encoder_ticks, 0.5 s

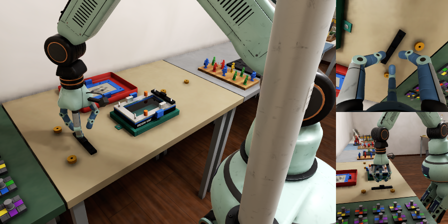R joints -30 36 99 -7 39 -54, 427 262 63, 0 -1 -100, 0 100 -1, 35, tips 0 -25 147, 22 13 147, -22 13 147. Torso joints 268. Base. Camera -133 478 509, 57 -61 -55, -69 -72 8
1703,2452,3173,1967,2493,1431,35,0,-25,147,22,13,147,-22,13,147,268,0,0,2048

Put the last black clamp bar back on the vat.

1703,2470,3177,1973,2464,1422,34,0,-25,147,22,12,147,-23,12,147,268,0,0,2048
